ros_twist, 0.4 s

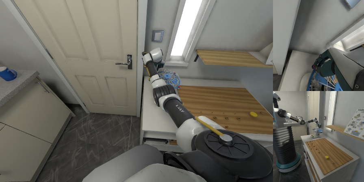R 632 -505 190, 0 0 -100, 57 -82 0, 0, tips 15 41 123, 24 51 125, 6 51 123, -10 41 61, -21 40 55. Base. Head -26 47. Camera 72 -39 705, 60 -30 -74, -44 -90 1

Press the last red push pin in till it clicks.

twist: {linear: {x: -0.002, y: 0.000, z: -0.010}, angular: {x: 0.00, y: 0.00, z: 0.00}}
gripper: {position: 0.000}
thumb: {thumb_x: 0.002, thumb_y: 0.016, thumb_z: -0.006}
index: {index_x: -0.003, index_y: -0.008, index_z: -0.003}
middle: {middle_x: 0.001, middle_y: -0.007, middle_z: -0.003}
ring: {ring_x: -0.002, ring_y: 0.003, ring_z: -0.009}
little: {little_x: -0.001, little_y: 0.001, little_z: -0.006}
cmd_vel: {linear: {x: 0.000, y: 0.000}, angular: {z: 0.000}}
head: {pan: 0.00, tilt: 0.00}
